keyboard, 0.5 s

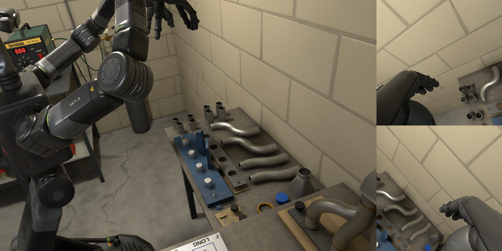R -72 216 883, 0 100 0, 84 0 55, 96, tips 15 -12 123, 21 106 124, 4 106 125, -13 107 122, -28 104 102. L -158 285 1237, 0 100 0, -83 0 -55, 96, tips 15 12 123, 21 -106 124, 4 -106 125, -13 -107 122, -28 -104 102. Base. Camera 876, -7 53 84, 99 13 0

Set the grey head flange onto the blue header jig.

R> a4 r1 s4 L> a4 r2 s4 B 36 16 -3.9
